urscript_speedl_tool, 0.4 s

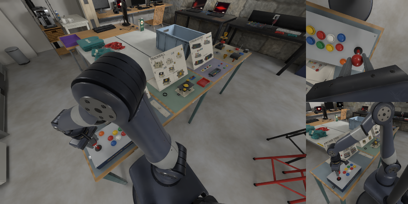R -312 574 205, 1 100 0, -26 1 -96, 33. Camera 711, 0 76 64, 100 0 0

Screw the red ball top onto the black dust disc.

speedl(in_tool([-0.011, 0.012, 0.039, 0.01, 0.00, -0.04]), a=5)
rq_move(193)
